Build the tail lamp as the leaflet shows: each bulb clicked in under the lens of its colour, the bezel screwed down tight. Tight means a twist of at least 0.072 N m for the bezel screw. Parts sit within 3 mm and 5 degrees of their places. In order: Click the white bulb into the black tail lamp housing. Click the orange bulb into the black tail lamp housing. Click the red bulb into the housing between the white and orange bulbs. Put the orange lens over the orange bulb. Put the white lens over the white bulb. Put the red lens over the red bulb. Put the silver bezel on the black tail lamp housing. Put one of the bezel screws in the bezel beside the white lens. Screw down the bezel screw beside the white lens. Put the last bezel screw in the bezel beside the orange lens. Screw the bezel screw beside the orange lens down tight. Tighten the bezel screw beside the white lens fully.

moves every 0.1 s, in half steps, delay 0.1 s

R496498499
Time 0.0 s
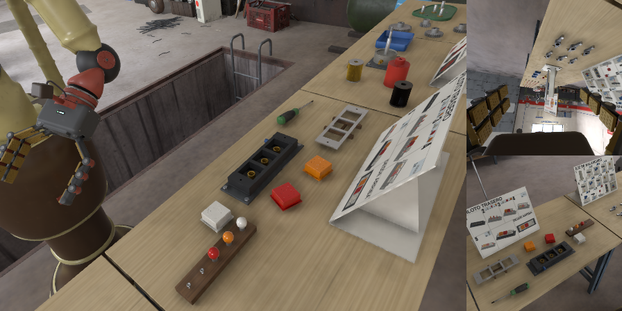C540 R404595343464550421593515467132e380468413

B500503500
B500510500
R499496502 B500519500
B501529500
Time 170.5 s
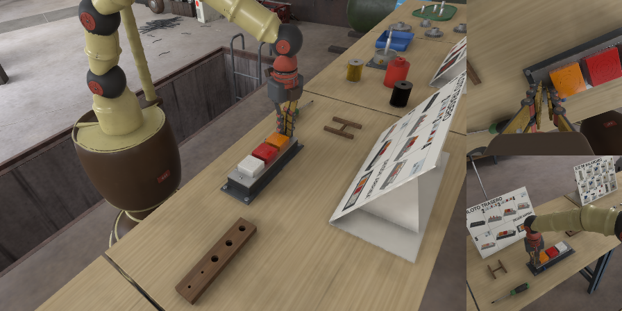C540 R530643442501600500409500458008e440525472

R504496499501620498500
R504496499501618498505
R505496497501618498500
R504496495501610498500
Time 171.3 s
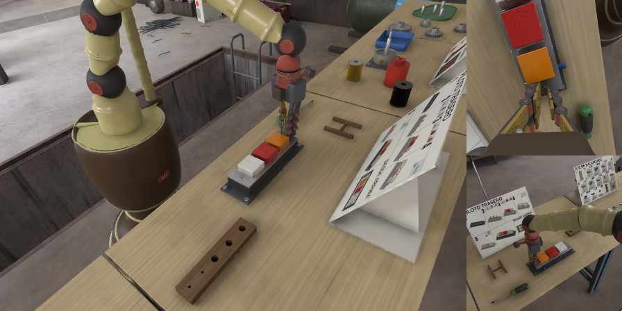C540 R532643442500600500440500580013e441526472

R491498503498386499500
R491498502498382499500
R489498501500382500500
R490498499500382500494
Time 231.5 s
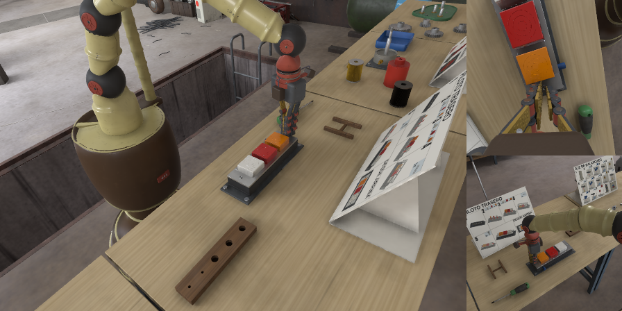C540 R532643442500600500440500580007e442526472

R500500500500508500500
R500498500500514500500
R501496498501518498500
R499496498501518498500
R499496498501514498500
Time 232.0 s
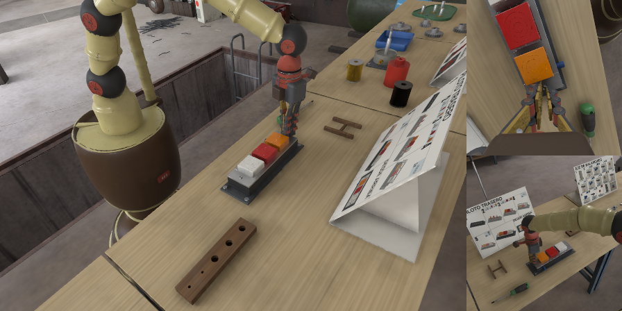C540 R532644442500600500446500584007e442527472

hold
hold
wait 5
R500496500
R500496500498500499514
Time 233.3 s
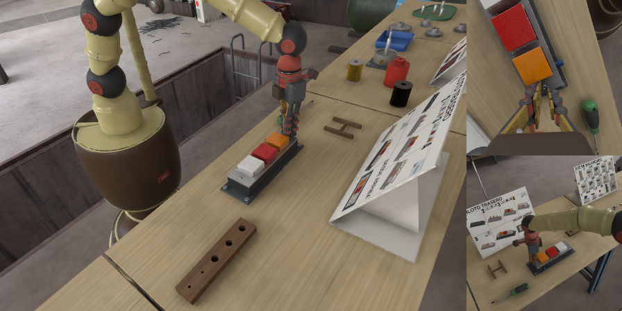C540 R532643442500600499451501587015e442526472

R496478501
R493458496
R478450475500496500504
R457456450500492500500
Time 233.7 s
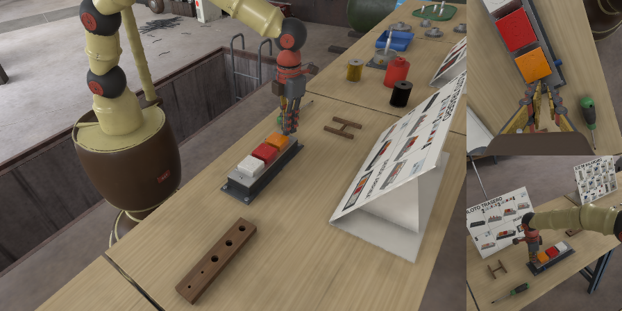C540 R532639442501600500451500587012e440525472

R438472427500488500500
R433488422500484500500
R432500419500480500500
R434498420500478500500
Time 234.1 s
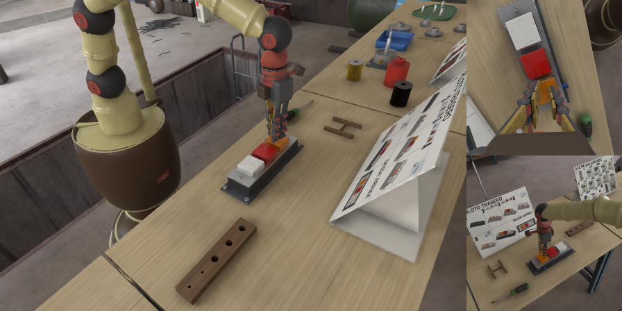C540 R520635428501600500443500582017e433521469

R432496419498478501500
R430496419498476501500
R430496419498478501500
R432500419499480502500
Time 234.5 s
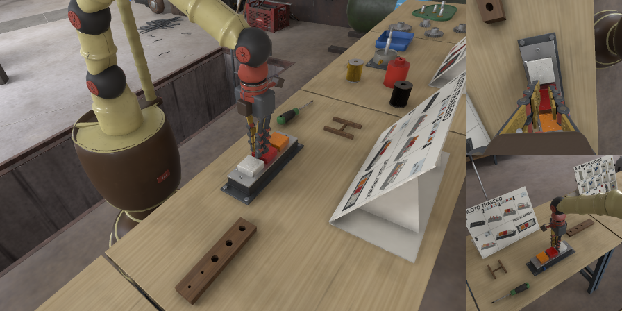C540 R506635411501600500430501571017e426519464

R437508425499484502500
R444520435500486500500
R466530461498492499500
R486534485
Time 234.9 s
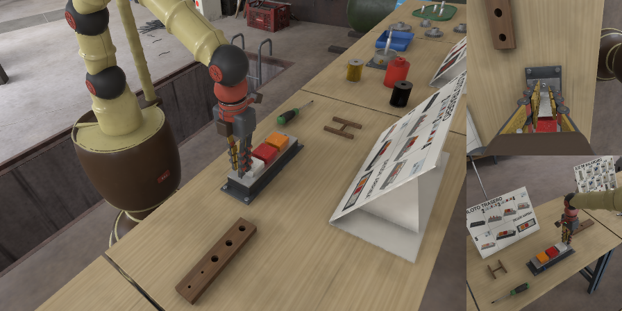C540 R494638397501600501422500563017e422520458

R498522501
hold
R498496501
hold
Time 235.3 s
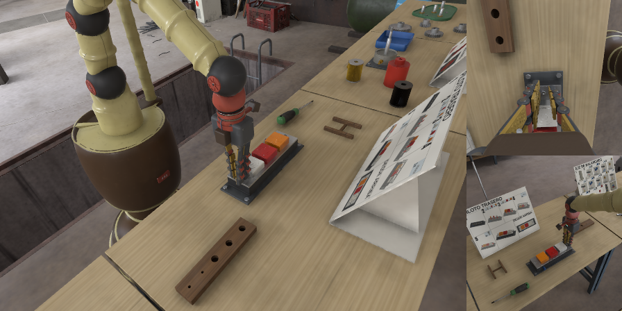C540 R493642396501600500422501563017e422521456

R498500499500500500495
R500504500
R501508498500494500500
R501506498500470500506
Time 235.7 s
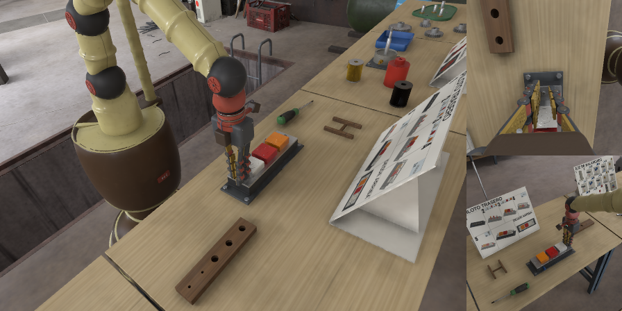C540 R494643396500600500422501563016e423521456

R501502498500450500490
R500502500500460500487
R500502500500482500500
R498502499
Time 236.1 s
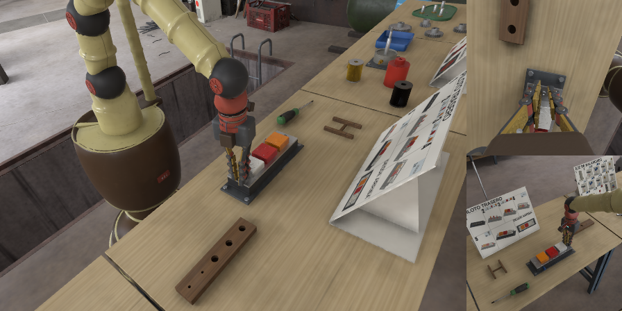C540 R494643396500600500409500541013e423522456

hold
hold
hold
hold
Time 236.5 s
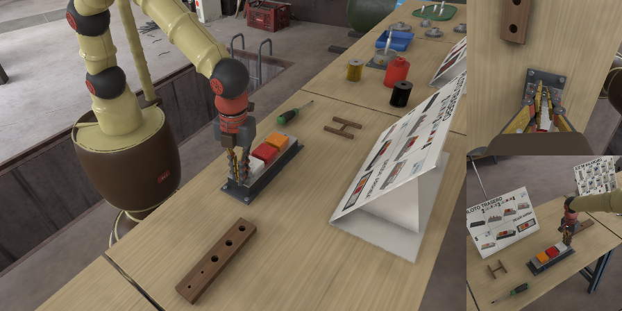C540 R494643396500600500408500540008e424522455

hold
hold
R496500501500522500500
R496500501500546500500
R495500503501558498500
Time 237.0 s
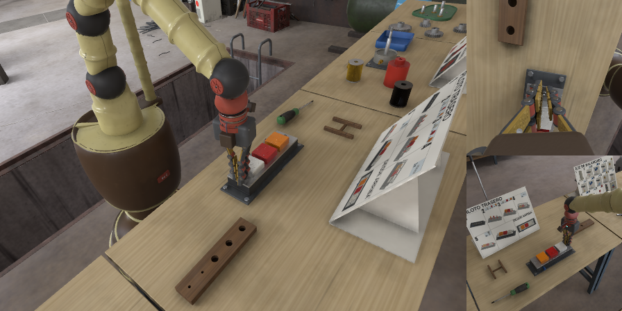C540 R494643396500600500413500549007e424522455

R495500503501558498500
R495500503500558500500
R495500503500558500500
R495500503500558500500
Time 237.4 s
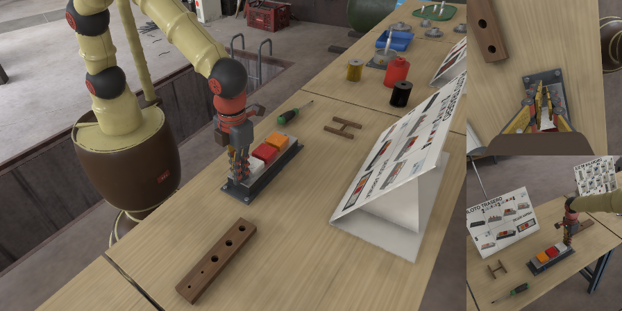C540 R494643396500600500439500579007e423522456

R495500503500560500500
R497500503500560500500
R497500503500558500500
R497500503500558500500
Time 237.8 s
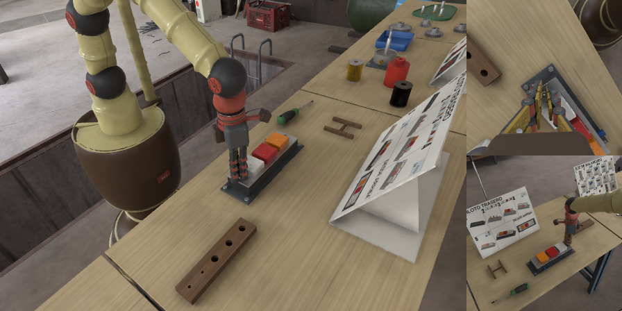C540 R493643397500600500476500597007e423521456

R497500503500558500500
R497500503501558498500
R497500503501558498500
R499500504500558500500
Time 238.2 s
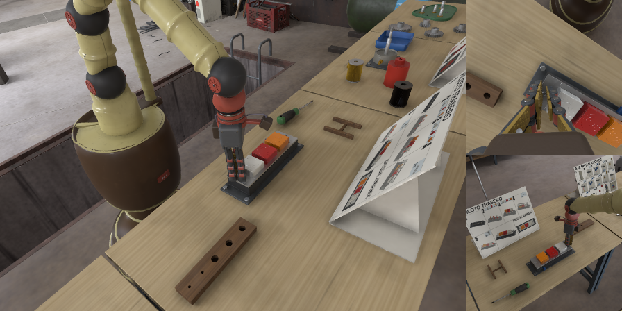C540 R493643398501600500515500599007e423521457

R499500502500554500515
R499500502500536500505
hold
R498500499
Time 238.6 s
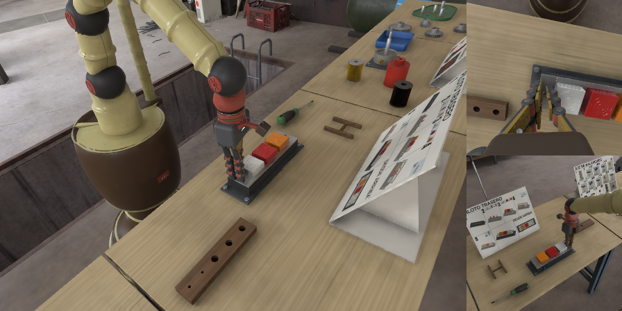C540 R493643398500600499545500590007e423521457

hold
hold
R498500501500494500500
R496500499500456500500
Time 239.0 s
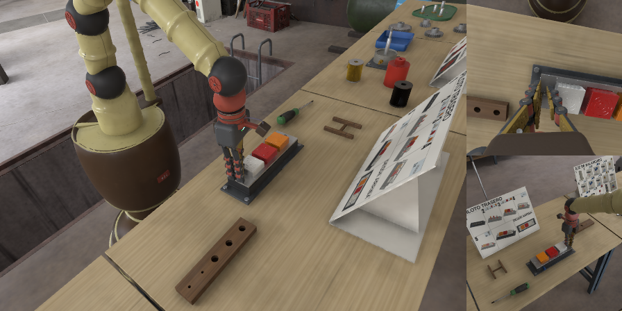C540 R493643398500600499544500590012e423521457

R497500497500414500500
R495500494500390500500
R496500493500386500500
R498500493500386500500
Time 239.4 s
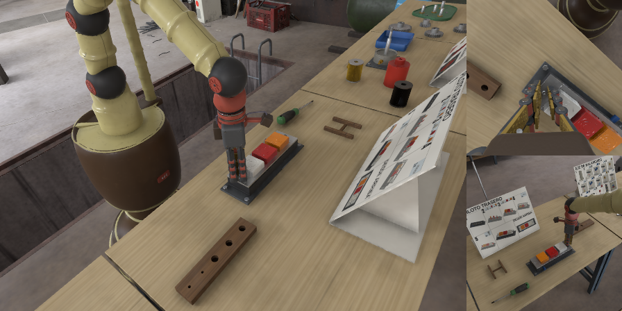C540 R493643397500600500487500599013e423521457

R500500494498386499500
R502500494498384499500
R502500494500392500487
R501500496500430500500
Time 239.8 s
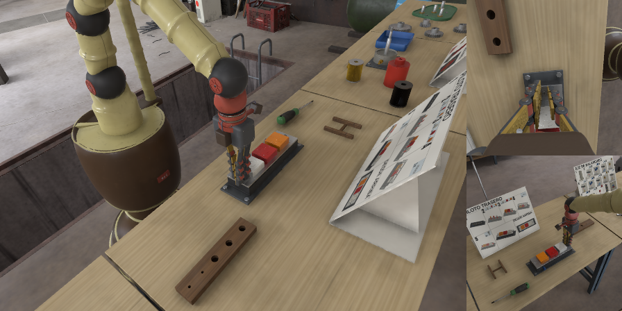C540 R494643396500600500419500559013e423522456

hold
hold
hold
R498500499501500498500
